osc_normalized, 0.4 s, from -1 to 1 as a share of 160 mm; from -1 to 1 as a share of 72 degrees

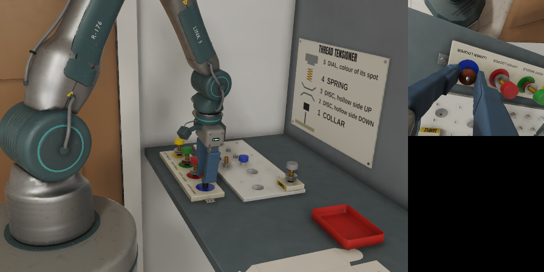R 428 -160 50, 9 8 -99, 76 64 12, 31. Base. Camera -549 -507 517, 89 32 -33, 34 -94 2

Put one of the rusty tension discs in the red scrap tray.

[0.001, 0.003, 0.136, 0.000, 0.000, 0.000, 0.43, 0.000, 0.000, 0.000]
